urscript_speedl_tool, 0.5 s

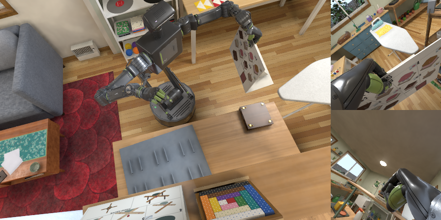R -94 845 419, 81 35 -46, 29 -94 -18, 0, tips 21 44 80, 17 48 125, 6 44 74, -10 40 67, -22 38 60. L 424 1079 910, -4 99 -15, -100 -5 -6, 0, tips 16 -35 124, 22 -48 125, 5 -47 125, -12 -46 121, -28 -48 109. Base. Camera 2226, -12 91 40, 99 14 0

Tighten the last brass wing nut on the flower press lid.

speedl(in_tool([0.000, 0.000, 0.000, 0.00, 0.00, 0.00]), a=5) # right
rq_move(255) # right
set_thumb([0.000, 0.000, 0.000]) # right
set_index([0.000, 0.000, 0.000]) # right
set_middle([0.000, 0.000, 0.000]) # right
set_ring([0.000, 0.000, 0.000]) # right
set_little([0.000, 0.000, 0.000]) # right
speedl(in_tool([0.047, 0.014, -0.105, -0.02, -0.02, 0.60]), a=5) # left
rq_move(255) # left
set_thumb([0.000, 0.000, 0.000]) # left
set_index([0.000, 0.000, 0.000]) # left
set_middle([0.000, 0.000, 0.000]) # left
set_ring([0.000, 0.000, 0.000]) # left
set_little([0.000, 0.000, 0.000]) # left
set_base([0.000, 0.000, 0.000])
